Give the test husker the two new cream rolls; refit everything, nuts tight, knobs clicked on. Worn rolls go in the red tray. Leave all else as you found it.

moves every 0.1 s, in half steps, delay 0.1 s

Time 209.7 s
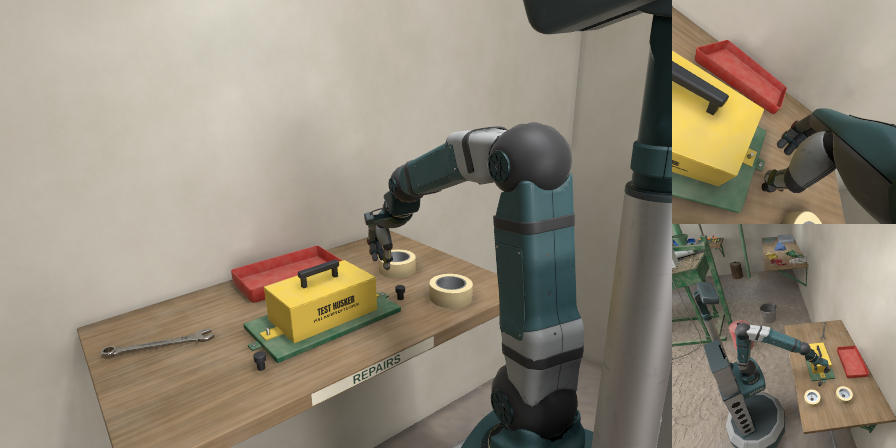C520 R520615511499600500467500594036t515521625i521573625m504572625e563538406

R408452463498482502500
R404460464498482502500
R403470462499482504500
R406482463499482504500
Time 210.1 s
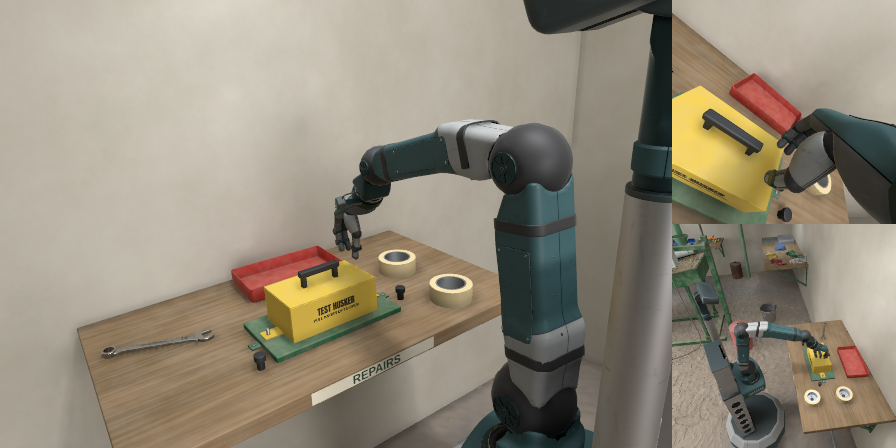C520 R501604504497600499454500589036t515521625i521573625m504572625e563538404

R425498469498486502500
R444514476498490502500
R468530487500494502500
R485542492
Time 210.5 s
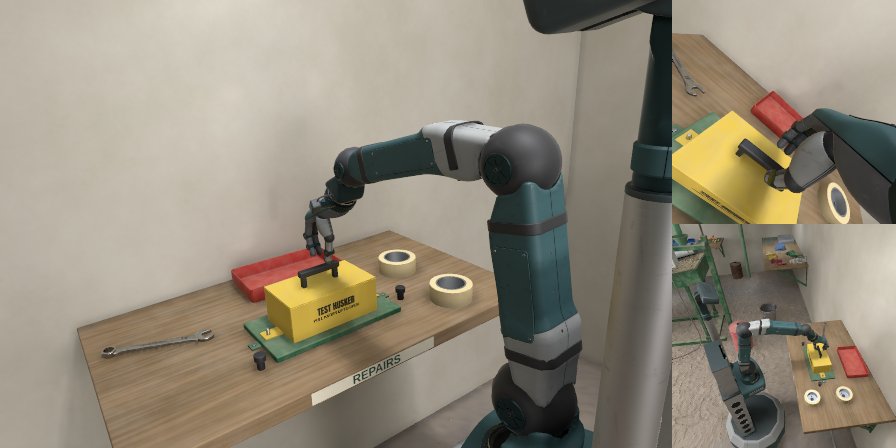C520 R489604498496600498447500585036t515521625i521573625m504572625e560538406

R493538497
R498526498
R500514500
hold
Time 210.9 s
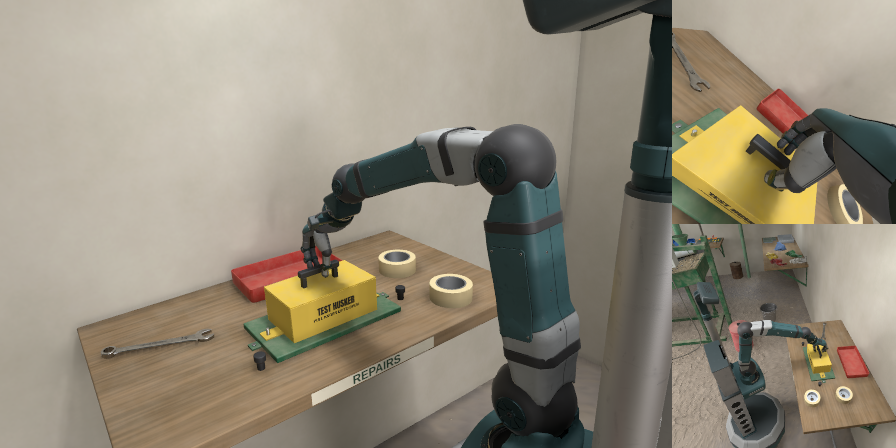C520 R487612497496600498446500584036t515521625i521573625m504572625e559539407

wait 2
Rt500506500i500496500m500495500
hold
Rt500505500i500496500m500495500
Rt500505500i500496500m500495500
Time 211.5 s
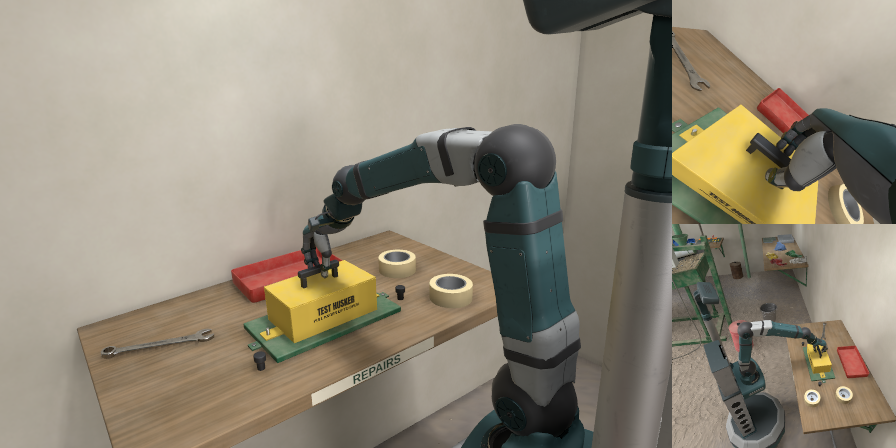C520 R487612497496600498446500584031t515524625i521571625m504570625e559539407

Rt500505500i500496500m500495500
Rt500505500i500496500m500495500
Rt500504500i500496500m500495500
Rt500505500i500496500m500495500
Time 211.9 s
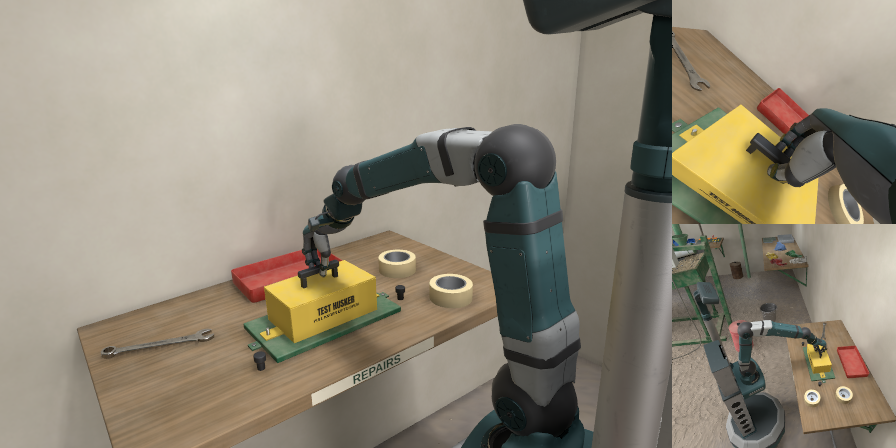C520 R487612497496600498446500584018t515531625i521565625m504563626e559539407

Rt500505500i500496500m500500499
Rt500500499i500495500
Rt500505498i500498499m500496498
Rt501512496i499494497m500493498
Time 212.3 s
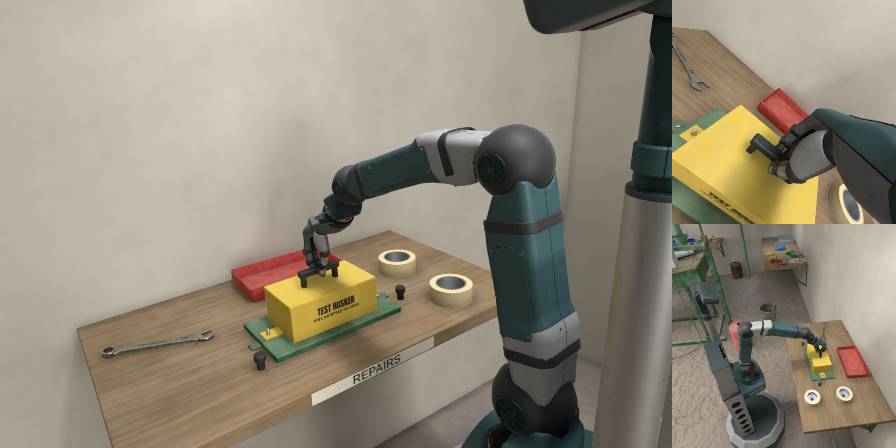C520 R487612497496600498446499584014t515533625i521561626m504562625e559539407

Rt502519494i499490496m500491498
Rt502520493i499488496
R500494500
R500484500m501491496
R500472500
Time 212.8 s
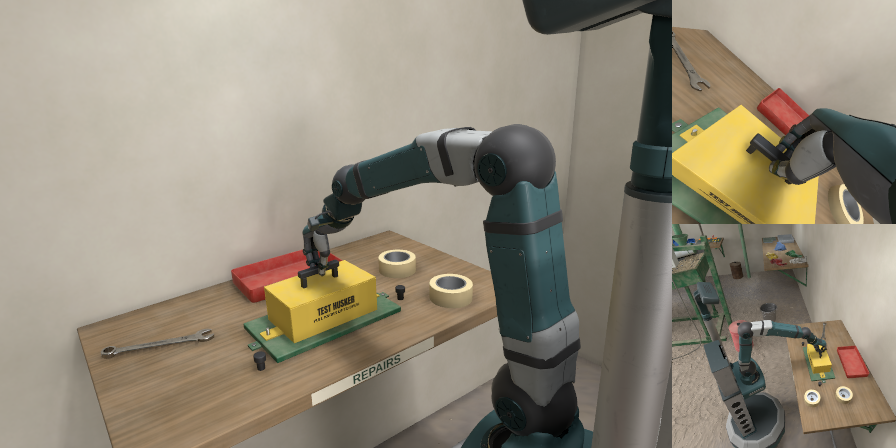C520 R487612497496600497446500584011t515535624i521560625m503561626e559539407

R500466500500500500500
R500452500
R500438500
R502426500
